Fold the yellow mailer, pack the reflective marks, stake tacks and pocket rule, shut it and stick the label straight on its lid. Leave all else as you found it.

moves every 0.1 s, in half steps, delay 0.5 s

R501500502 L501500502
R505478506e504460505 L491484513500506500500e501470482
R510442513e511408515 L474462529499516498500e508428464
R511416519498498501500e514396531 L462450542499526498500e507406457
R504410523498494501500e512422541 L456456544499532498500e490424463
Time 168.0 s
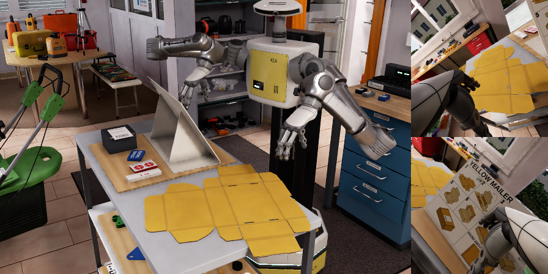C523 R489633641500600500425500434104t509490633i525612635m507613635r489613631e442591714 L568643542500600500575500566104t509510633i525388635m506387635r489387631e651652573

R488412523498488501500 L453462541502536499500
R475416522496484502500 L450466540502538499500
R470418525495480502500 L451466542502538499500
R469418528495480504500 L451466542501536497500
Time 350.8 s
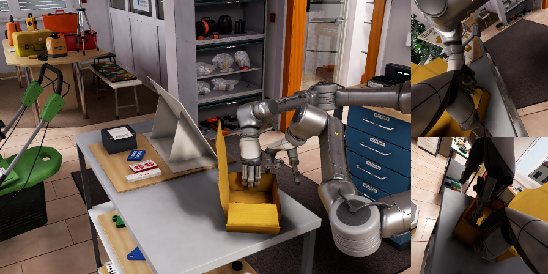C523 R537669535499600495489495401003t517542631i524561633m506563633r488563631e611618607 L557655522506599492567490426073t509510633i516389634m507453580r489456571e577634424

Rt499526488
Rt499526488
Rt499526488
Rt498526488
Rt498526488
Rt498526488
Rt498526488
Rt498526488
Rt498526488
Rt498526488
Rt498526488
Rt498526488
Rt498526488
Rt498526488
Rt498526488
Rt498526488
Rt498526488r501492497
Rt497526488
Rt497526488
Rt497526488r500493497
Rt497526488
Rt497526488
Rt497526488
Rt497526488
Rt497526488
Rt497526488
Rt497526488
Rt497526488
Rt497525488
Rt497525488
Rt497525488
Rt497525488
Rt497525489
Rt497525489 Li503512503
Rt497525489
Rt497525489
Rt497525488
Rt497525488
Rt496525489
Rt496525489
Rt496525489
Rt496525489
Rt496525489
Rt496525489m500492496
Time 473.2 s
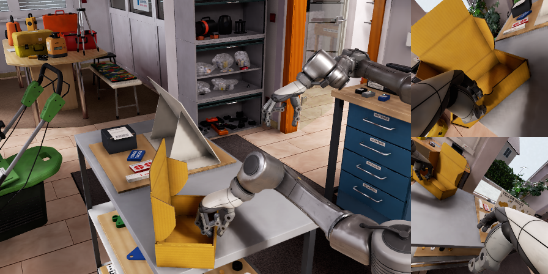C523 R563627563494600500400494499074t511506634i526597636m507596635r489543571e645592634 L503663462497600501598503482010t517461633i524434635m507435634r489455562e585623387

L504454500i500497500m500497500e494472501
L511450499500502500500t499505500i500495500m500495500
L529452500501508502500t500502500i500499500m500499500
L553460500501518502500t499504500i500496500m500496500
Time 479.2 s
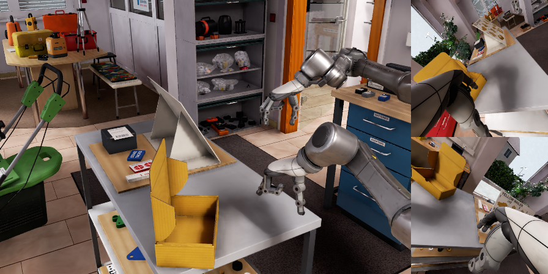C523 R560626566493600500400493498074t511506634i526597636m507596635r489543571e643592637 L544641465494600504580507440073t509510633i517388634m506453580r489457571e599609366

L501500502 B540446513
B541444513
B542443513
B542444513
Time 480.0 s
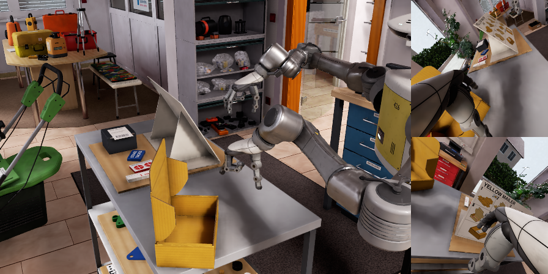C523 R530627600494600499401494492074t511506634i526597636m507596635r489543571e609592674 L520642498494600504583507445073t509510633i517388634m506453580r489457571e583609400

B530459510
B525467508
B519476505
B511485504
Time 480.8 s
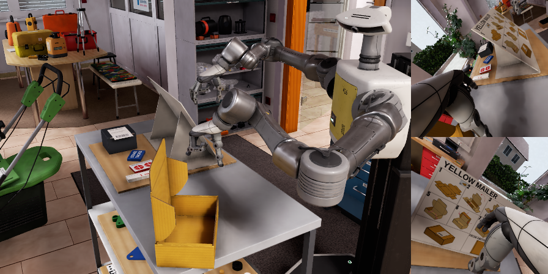C523 R498627632494600498401494486074t511506634i526597636m507596635r489543571e573593712 L495641530494600503587506450073t509510633i517388634m506453580r489457571e560610438

hold
hold
hold
hold
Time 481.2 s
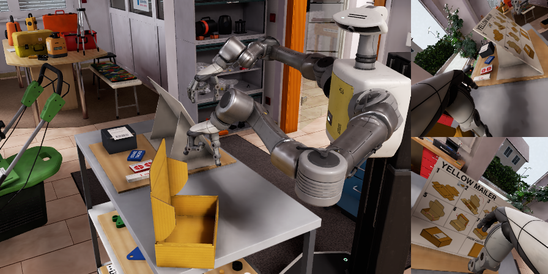C523 R497626632493600499401493485074t511506634i526597636m507596635r489543571e569593715 L494641530494600504587507451073t509510633i517388634m506453580r489457571e558610441

R497504503
R497504503
R497504503
hold
hold
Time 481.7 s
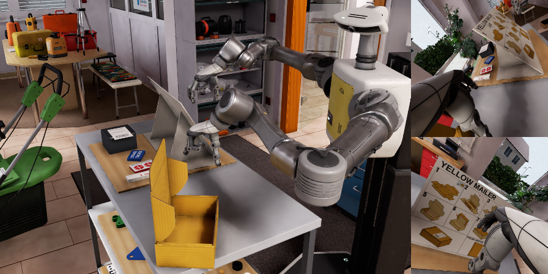C523 R497626632493600499401493485074t511506634i526597636m507596635r489543571e569593715 L494641530494600504587507451073t509510633i517388634m506453580r489457571e558610442

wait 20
B504498501
B512494503
B520491506
B519491506
hold
hold
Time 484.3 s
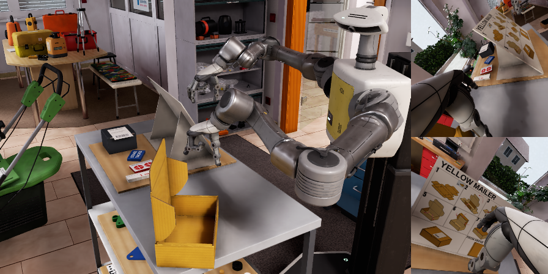C523 R497626632493600499401493485074t511506634i526597636m507596635r489543571e569593715 L494641530494600504587507451073t509510633i517388634m506453580r489457571e558610442

hold
hold
hold
hold
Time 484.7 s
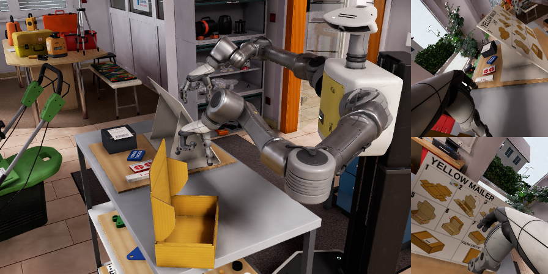C523 R487627633494600499402494484074t511506634i526597636m507596635r489543571e561593717 L487642531494600503588507452073t509510633i517388634m506453580r489457571e553610444

L492506501
hold
hold
hold
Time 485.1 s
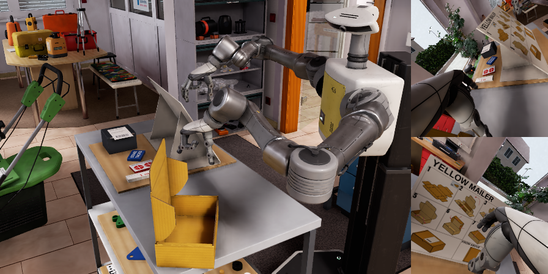C523 R490625633493600499402493484074t511506634i526597636m507596635r489543571e561593718 L489640531493600503587507452073t509510633i517388634m506453580r489457571e553610443

R497504503 L497502503
hold
hold
hold
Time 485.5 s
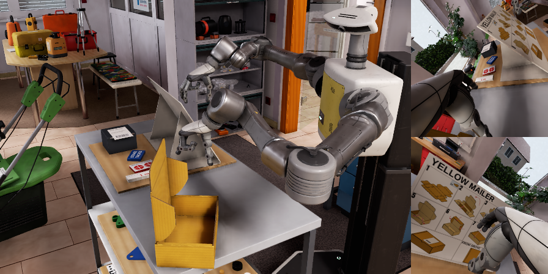C523 R489626633493600499402493484074t511506634i526597636m507596635r489543571e561593717 L488641531494600504588507452073t509510633i517388634m506453580r489457571e553610443

hold
hold
hold
hold
hold
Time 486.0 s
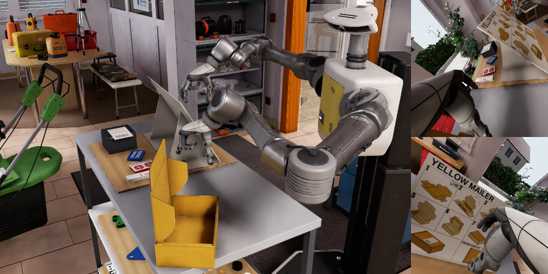C523 R489626633493600499402493484074t511506634i526597636m507596635r489543571e560593717 L488641531494600503588507452073t509510633i517388634m506453580r489457571e553610444

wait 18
L461502526505496498500t500499500i500501500
L425504552511492495500t501496501i500503501
L403516562515490493500t500494502i499507502m500500499
L399528557518488492500t501497501i500505501m501500500
L399536548521486493500i500502500m501500500
L396534543522486495500t500494501i500505501m500500499r500500499
L397528549522486495500t500501499i500494498m499500500r500500501
L401524558521484493500t501498499i500496498
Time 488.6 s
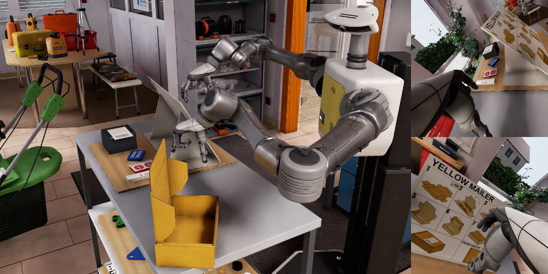C523 R489626633493600499402493484074t511506634i526597636m507596635r489543571e560593717 L481641536496600507589507455071t509509633i517389635m506453580r489457571e547612449

L410522572521484493500t500500499i500498498r500500501
L420522580522484495500t501496500i500503499e469516567
L429524590522486495500t501495500i500504498
L435528593521486493500i500505499
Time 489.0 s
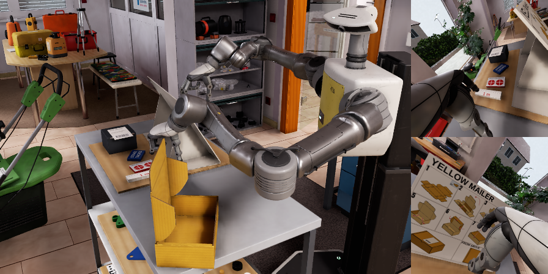C523 R489626633493600499402493484074t511506634i526597636m507596635r489543571e560593717 L460647547501598521593507464063t510505634i516399637m507453580r489457571e536619463

L440532595521484493500t501496500i500502499
L446536599520484495500t501495500i500503500
L459542602514488498500t501495500
L470544599506494499500t500493500i500508500m500500499r500500499
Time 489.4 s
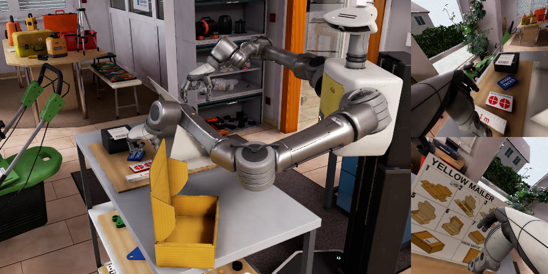C523 R489626633493600499402493484074t511506634i526597636m507596635r489543571e560593717 L442650562505593536597505475060t510502634i516399637m506453580r489457572e527623481

L482530566t501487500i501515500m501500497r500500497
L490514526501498502500t500498500i500502500m501500500r500500499
Lt500503500i500494500m500500501r500500501
hold
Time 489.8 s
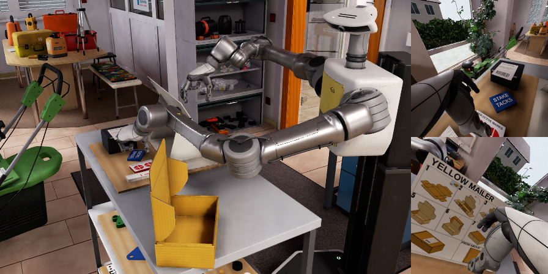C523 R489626633493600499402493484074t511506634i526597636m507596635r489543571e560593717 L430656582506587550599502485052t511496634i516404635m506453580r489457572e521626503

hold
L499532518500498500500
L502556528500496500500
L500558529
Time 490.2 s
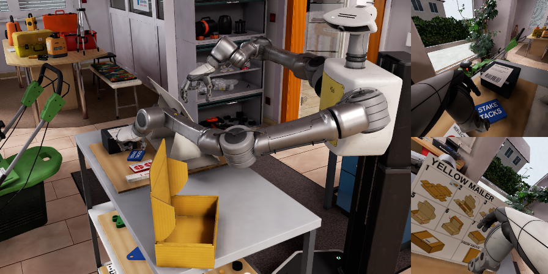C523 R489626633493600499402493484074t511506634i526597636m507596635r489543571e560593717 L427661596505585552599501488036t513486634i517415635m507453578r489457570e520628518

L497542523e506518493
L496526515e503508483
hold
Lt500498500i499504500
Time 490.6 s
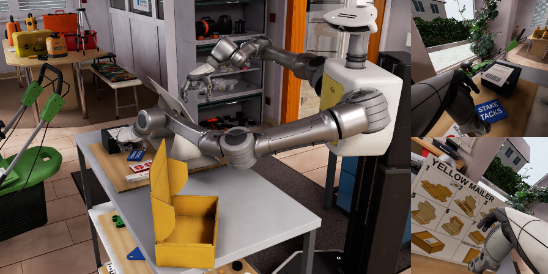C523 R489626633493600499402493484074t511506634i526597636m507596635r489543571e560593717 L427663596504585553599502489046t512492634i517406635m506453580r489457572e521629518

Lt501496500i500505500
Li500505500
Li500505500
Lt501495500i500505500
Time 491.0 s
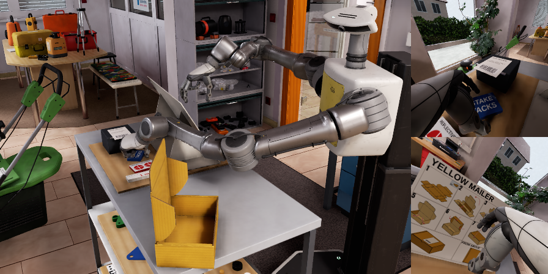C523 R489626633493600499402493484074t511506634i526597636m507596635r489543571e560593717 L428671600504585553599502490047t512492634i517406635m506453580r489457572e522632522

Li500505500
Li500505500
Li500505500
Li500505500
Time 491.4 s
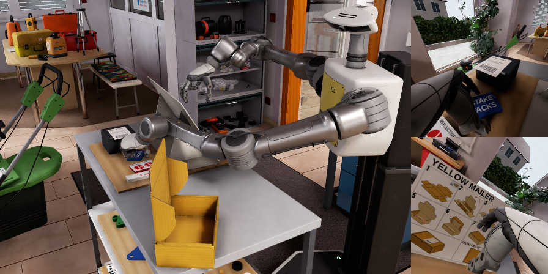C523 R489626633493600499402493484074t511506634i526597636m507596635r489543571e560593717 L428671600504585553599501490044t512492634i516410635m506453580r489457572e522632522

Li500505500
Lt500500501i500505500
Li500505500
Li500505500
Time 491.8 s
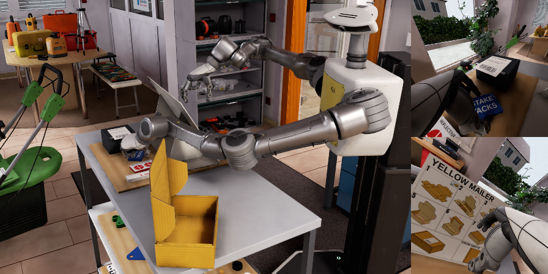C523 R489626633493600499402493484074t511506634i526597636m507596635r489543571e560593717 L428671600504585553599501490041t512492633i516416635m506453580r489457572e522632523

Li500506500
Lt500493500i500507499r500500499
Lt501485499i502513496m500500497r500500497
Lt501478498i502519494
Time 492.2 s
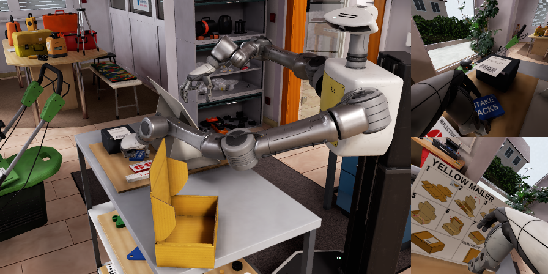C523 R489626633493600499402493484074t511506634i526597636m507596635r489543571e560593717 L428671600504585553599501490038t512492634i516421636m506453580r489457572e522632523

Lt501478498m500500496r500500497
L494512507t502477498i502518495m500500497r500500497
Lt501477498m500500497r500500497
L494506507t501478498m500500497r500500497
L494496507t501478498m500500497r500500497
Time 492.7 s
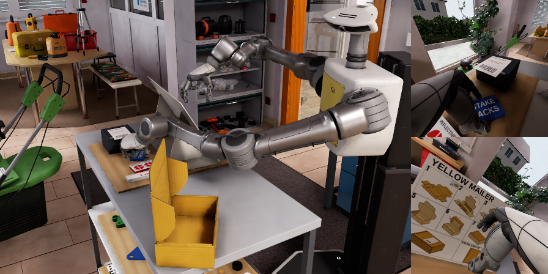C523 R489626633493600499402493484074t511506634i526597636m507596635r489543571e560593717 L428671600504585553599501490036t512492634i517425635m506453578r489457570e522632523

L493480499t501478498m500500497r500499497
L493464484t501477498m500500497r500499497
L495466480t501477498m500500497
L495484489t501477498m500499497r500499498
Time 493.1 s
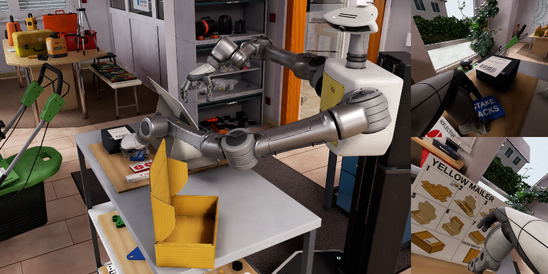C523 R489626633493600499402493484074t511506634i526597636m507596635r489543571e560593717 L428671600504585553599501490035t512491634i517426635m507453574r489457566e522632523

Lt501478497
Lt501478497r500499499
Lt501478497m500499499r499498499
Lt501478498
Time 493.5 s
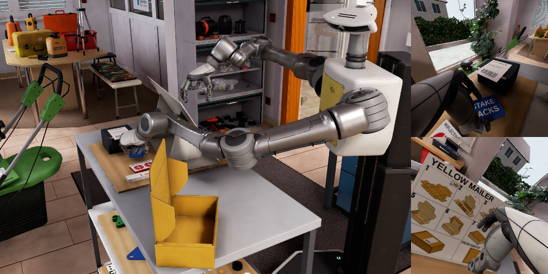C523 R489626633493600499402493484074t511506634i526597636m507596635r489543571e560593717 L428665598503585553599502490035t512490634i517425635m507453571r489456562e521630520

Lt501478498
L493506503t501478498
L489510505t501478498
Lt501478498
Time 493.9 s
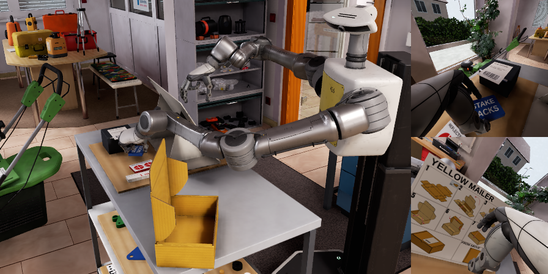C523 R489626633493600499402493484074t511506634i526597636m507596635r489543571e560593717 L428664597503585553599502490035t512490634i517425635m507452568r489454561e521630518

Lt501478498
Lt501478498
Lt501478498
Lt501478498
L502488475t501478498
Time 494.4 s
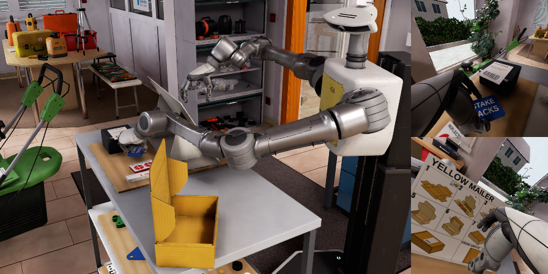C523 R489626633493600499402493484074t511506634i526597636m507596635r489543571e560593717 L427665598504585553599502490036t512490634i517425635m507451567r488453560e521629519

L512466435t501478498
L524452412t501478498
L535450407t501478498
L546450413t501478498e527492367
L555452418t501478498e535488370
L560456420t501478498
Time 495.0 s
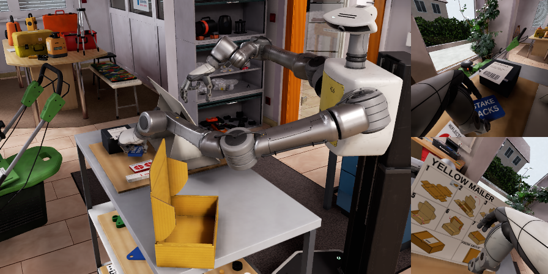C523 R489626633493600499402493484074t511506634i526597636m507596635r489543571e560593717 L427664596503585553599502490036t512490634i517425635m507451567r488453560e521630517

L563458421t501478498
L568462423t501478498
L572462426t501478498
L577466428t501478498
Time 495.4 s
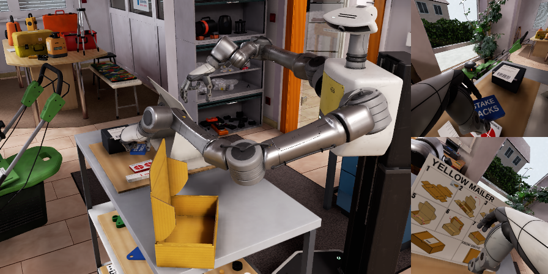C523 R489626633493600499402493484074t511506634i526597636m507596635r489543571e560593717 L435653577503585553600503491036t512490634i517425635m507451567r488453560e524629494

L580468429t501478498
L580470430t501478498e578470396
L581472432t501478498
L583476431t501478498
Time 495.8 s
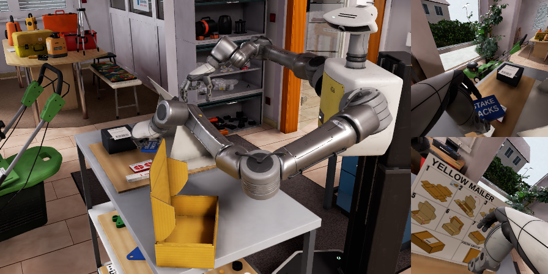C523 R489626633493600499402493484074t511506634i526597636m507596635r489543571e560593717 L449643560502585553600503491036t512490634i517425635m507451567r488453560e532628474

L586478432501500497500t500478498
L587482434t500478498
L587486434t500478498
L585494431t500478498
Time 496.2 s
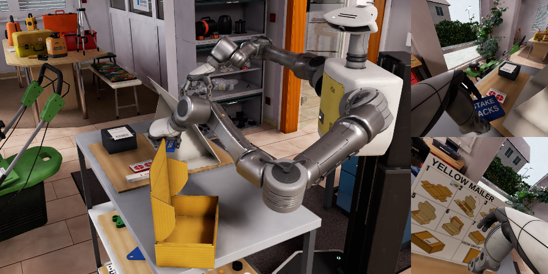C523 R489626633493600499402493484074t511506634i526597636m507596635r489543571e561593717 L466636544502585553600503491036t512490634i517425635m507451567r488453560e544624455

L583500427t500478498
L577508423499500498500t500478498
L569518420t500478498
L541536417t500478498
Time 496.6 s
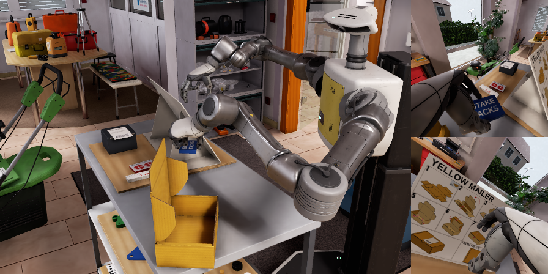C523 R489626633493600499402493484074t511506634i526597636m507596635r489543571e561593717 L484630529502584553600503491036t512490634i517425635m507451567r488453560e561618439

L508550417t500478498e600400494
L471562423t500478497
L444566431499498498500t500478497
L427568441t500478497
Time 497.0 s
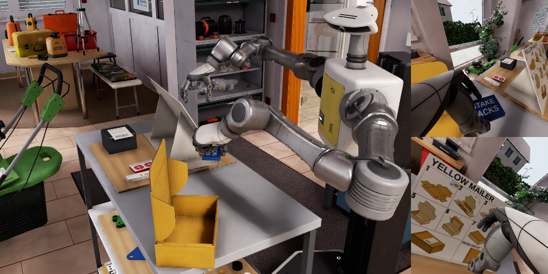C523 R489626633493600499402493484074t511506634i526597636m507596635r489543571e561593717 L502630513502585553600503492036t512490634i517425635m507451567r488453560e586607426

L419566451t500479498
L432574467t500479498
L455584483t500479498
L478588495t500479498
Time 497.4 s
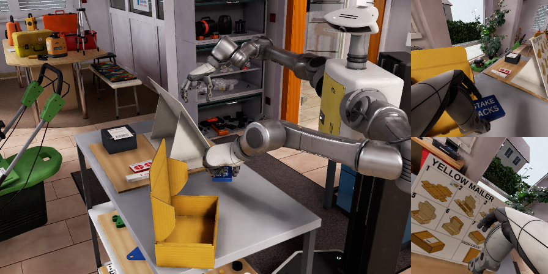C523 R489626633493600499402493484074t511506634i526597636m507596635r489543571e561593717 L506639495502585553600503491036t512490634i517425635m507451567r488453560e603596423

L491586500t500479498
L497574503t500479498
L497556503t500481498i502517496
L497532503t500491500i501508499
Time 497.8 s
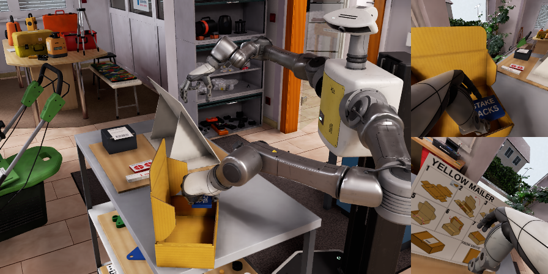C523 R489626633493600499402493484074t511506634i526597636m507596635r489543571e560593717 L491653484503584554600502492036t512490634i517425635m507451567r488453560e595611424

Lt500501500i500501500
Li500500499
Lt500501500i500500499
Lt500502500
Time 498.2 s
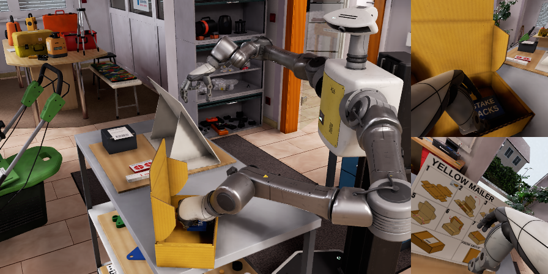C523 R489626633493600499402493484074t511506634i526597636m507596635r489543571e561593717 L489670483503584553600502492036t512490634i517425635m507451567r488453560e593622426

Lt499503500i500499500
Lt499507500i500494500m500501502r500501502
Li500488500m500501506r500502505
Lt499507500i500488500r500501506
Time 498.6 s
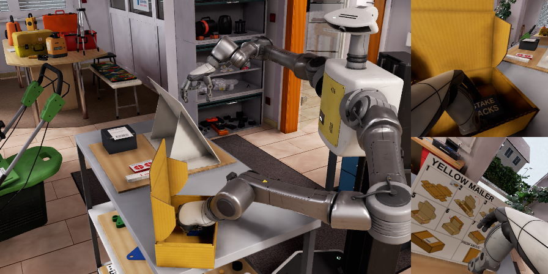C523 R489626633493600499402493484074t511506634i526597636m507596635r489543571e560593717 L488672483503585553600502492037t512491634i517423635m507451567r488453560e593624426

Lt499507500i500493500m500500507r501501506
Lt499508500m500500506r501501505
Lm500500506r501502504
Lt499509500m500501504r500501503
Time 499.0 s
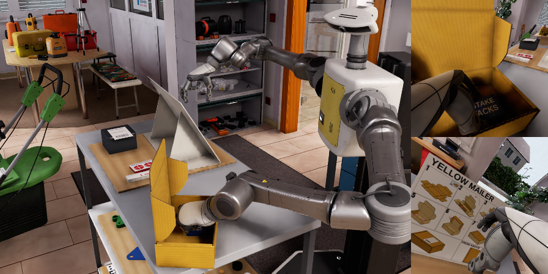C523 R489626633493600499402493484074t511506634i526597636m507596635r489543571e560593717 L488672483503585553600501493039t512491634i516419635m507452568r488454561e592624426

hold
Lt499510499r500500501
L502512504
Lt499510499
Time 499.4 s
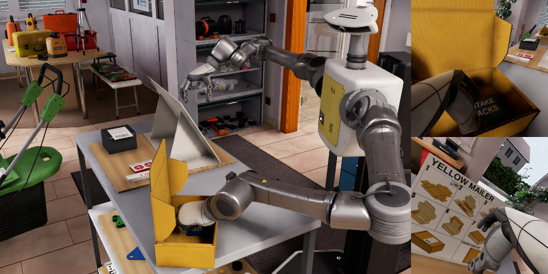C523 R489626633493600499402493484074t511506634i526597636m507596635r489543571e560593717 L488672483503585553600501493044t512491634i516409635m507452577r489456569e592624426

Lt499510499
Lt499510499
hold
Lt499510499
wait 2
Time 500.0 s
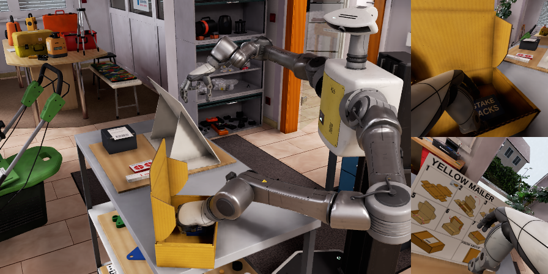C523 R489626633493600499402493484074t511506634i526597636m507596635r489543571e560593717 L488672483503585553600501493045t511493634i516409635m507453580r490456571e592624426

hold
hold
Lt499506499
hold
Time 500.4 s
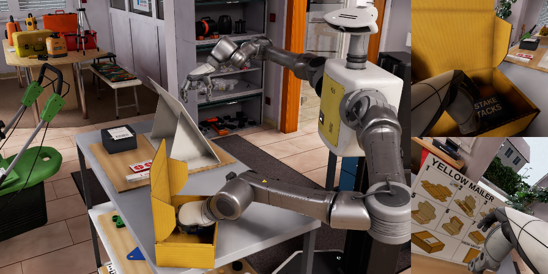C523 R489626633493600499402493484074t511506634i526597636m507596635r489543571e560593717 L488672483503585553600501493047t511495634i516409635m507453580r490456571e593624426

Lt499505499
Lt500504500
Lt500503500
Lt500502500
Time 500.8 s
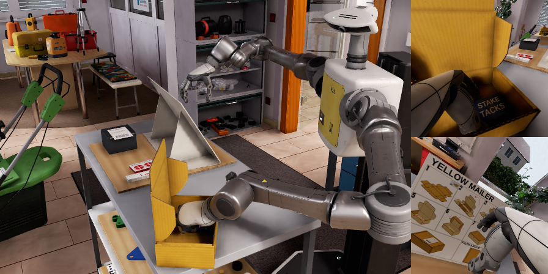C523 R489626633493600499402493484074t511506634i526597636m507596635r489543571e560593717 L488672483503585553600501493049t511496633i516409635m507453580r490456571e593624426

Lt500502499
Lt500501499
Lt500501500
hold
Lt500499500
Lt500499500
L498486505t500499500
L498444505t500498500
L501406506t500499501
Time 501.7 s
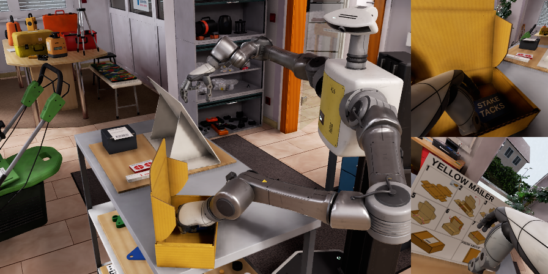C523 R489626633493600499402493484074t511506634i526597636m507596635r489543571e560593717 L488672483503585553600501493048t511496633i516409635m507453580r490456571e592624426

L510394508498502501500t500499501
L517394514496506502500t501496501
L520398520493514503500t500495500i500504500
L518402525491518504500t500501500i500499500
L514402531489520505500t500499500
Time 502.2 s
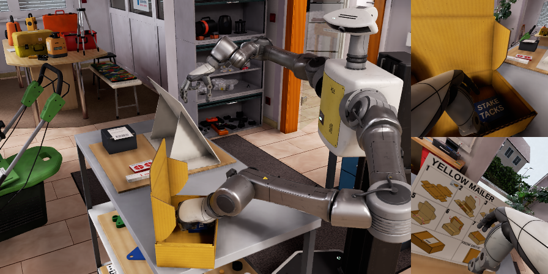C523 R489626633493600499402493484074t511506634i526597636m507596635r489543571e560593717 L488667483503585553600502492046t511494633i516409635m507453580r490456571e593621426

L508404542489522505500e496452502
L501408555490522507500
L484424567490522507500i500499500
L467446581489522505500
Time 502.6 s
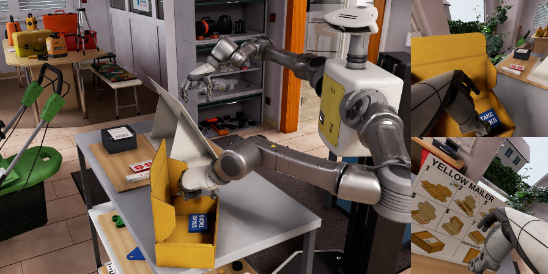C523 R489626633493600499402493484074t511506634i526597636m507596635r489543571e561593717 L492645485503586550599503488043t512491634i516410635m507453580r490456571e594607424

L450470589489522505500t500501500
L440498591490520507500
L437520588490520507500i500499500
L435534584488520508500
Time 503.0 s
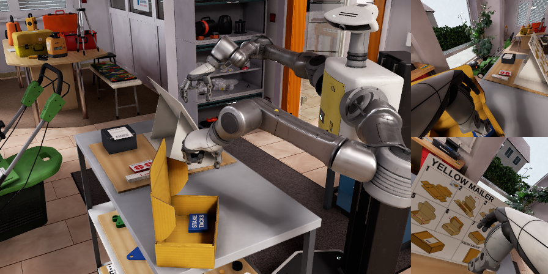C523 R489625633493600499402493484074t511506634i526597636m507596635r489543571e561592718 L495623492505590542596507473043t512490634i516409635m507453580r490456571e589600425

L434542581489520509500t500501500i500498500
L434548576489520509500
L436554576490518507500t500501500
L436556576490518507500t500501500
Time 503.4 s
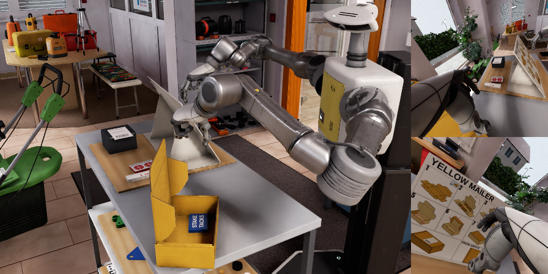C523 R489626633493600499402493484074t511506634i526597636m507596635r489543571e560593717 L486616510508594533590508457044t512490634i516408635m507453580r490456571e567604434

L437558575489520509500t500501500
L437560573489520509500t500501500
L438560572489520509500t500501500i500499500
L439560574489518509500t500501500
